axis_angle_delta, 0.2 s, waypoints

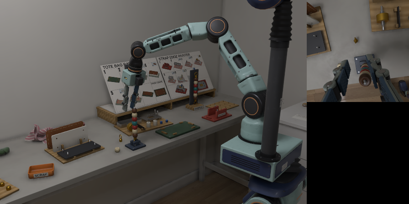R 588 204 208, 25 1 -97, -4 -100 -2, 36. Base. Camera -505 1171 677, 66 -69 -30, -72 -69 -1

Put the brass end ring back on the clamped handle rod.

position: 2.9 0.2 -4.2; rotation: 0.02 0.81 -0.59 7.6
